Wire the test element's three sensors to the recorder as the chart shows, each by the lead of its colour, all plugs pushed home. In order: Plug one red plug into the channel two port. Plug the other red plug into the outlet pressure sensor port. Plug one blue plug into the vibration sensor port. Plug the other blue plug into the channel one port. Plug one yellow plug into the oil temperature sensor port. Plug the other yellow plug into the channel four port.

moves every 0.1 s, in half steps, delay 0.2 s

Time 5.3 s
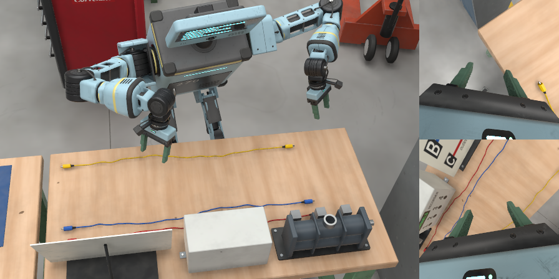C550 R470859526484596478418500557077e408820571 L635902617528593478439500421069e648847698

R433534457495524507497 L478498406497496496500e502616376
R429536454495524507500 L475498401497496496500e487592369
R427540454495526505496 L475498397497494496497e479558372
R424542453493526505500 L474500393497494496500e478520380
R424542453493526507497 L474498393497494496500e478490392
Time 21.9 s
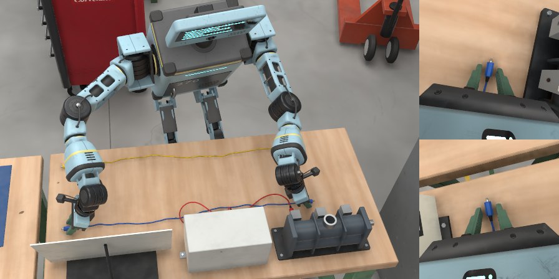C550 R399917491451587492484500599032e403848566 L612916522549587507514500401032e591868596

hold
hold
hold
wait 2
R506484501500498500500 L500486502
R517468504500494500500 L500470502500504500500
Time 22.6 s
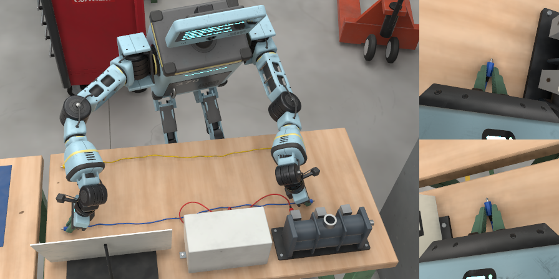C550 R399916491451587492484500599014e403848566 L612916522549587507514500401013e591868596

R544456508500486500500 L502456500500514500500e534486509
R568452512500478500500e495468509 L502450502500522500500
R589456515500472500500e497468508 L503454504500528500500
R600466518500470500500e504478501 L501464506500530500500
R606474519500468500500e512480496 L501474504500532500500
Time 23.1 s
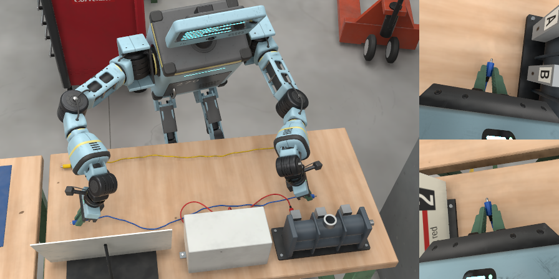C550 R413906494452586484469500595014e401841568 L612905523550587500499500400013e600865599

R606480519502466500500e519482491 L501480504500532500500
R608482519502466498500e525480488 L501482504498532500500
R606486521500466498500 L499486504500532500500
R610486520500466500500 L499486504500532500500
R610490518500466500500 L499488504500532500500
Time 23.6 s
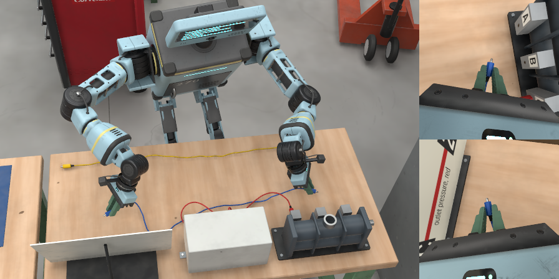C550 R442900500460587470440500580014e406836566 L612899524548587484469500405013e612866605

R610492520500466500500 L501490506500532500500
R608492520500466500500 L499490504500532500500
R610492520502464498500e550484483 L499492504500532500500
R612494520502464498500 L499494504498534500500
R610494520500466500500 L499494504498534502500e532494526
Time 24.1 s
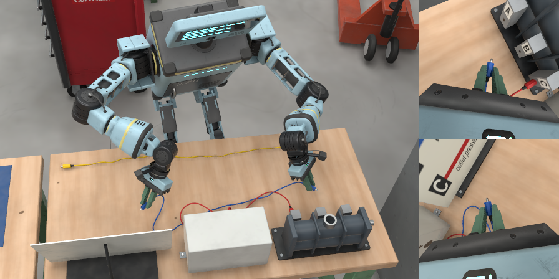C550 R469898505470586460420500560014e416834562 L612897525542587472444500417013e618867609

R610496518500466500500 L499494504500532502500
R612496516500466498500 L498494502500532500500
R613498516500468498500 L498498500500532500500
R611498514500468500500 L498498500500532500500
R611500512500468500500e574498493 L498498498498532500500
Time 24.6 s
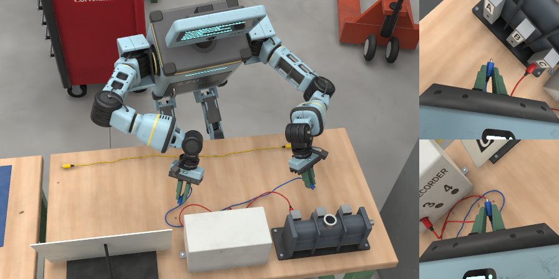C550 R502896511486587452404500528014e437832556 L611895526529587460419500441013e627867617

R613504510500468498500e578500497 L499500496498532500500
R612506506500470498500e577508499 L499502492500532500500
R611510500500472500500 L500506486500532500500
R610512492500474500500 L501510480498532500500
R601520485500478500500 L504522469498528500500
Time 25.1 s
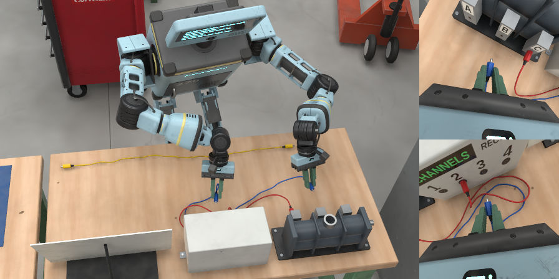C550 R533897514500587451400500499014e459834556 L611896524516587452405500469013e630867620

R590522477498482498500 L504526459500524500500
R565522474498488498500 L502524461500516500500
R537518476 L504518471
R514510486 L502510486
R503502495
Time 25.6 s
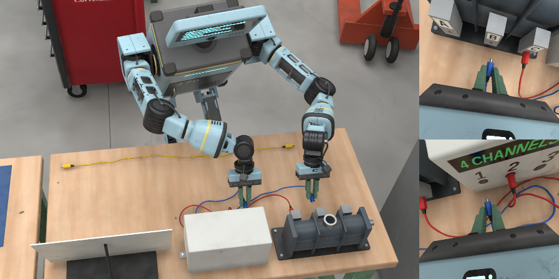C550 R554903509507587451401500485014e477842558 L612902515506587451401500487013e626869617

hold
hold
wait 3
R496500488 L506500489502500500500
R495500477500498500500 L511500480504500501500
R496500474 L511500478504500501500
